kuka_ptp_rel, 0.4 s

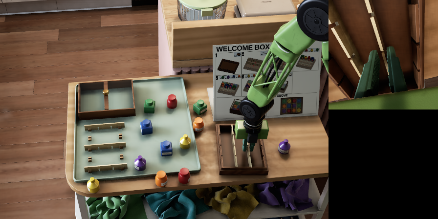R joints 11 33 134 1 13 49, 612 -109 21, 0 0 -100, -88 -48 0, 15. Torso joints 629. Base. Camera 333 1046 1436, 33 -61 -72, -88 -48 0

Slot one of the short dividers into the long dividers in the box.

PTP_REL {A1 -3.36, A2 -3.70, A3 -5.75, A4 -0.19, A5 9.49, A6 -5.68}
GRIP(34.0)
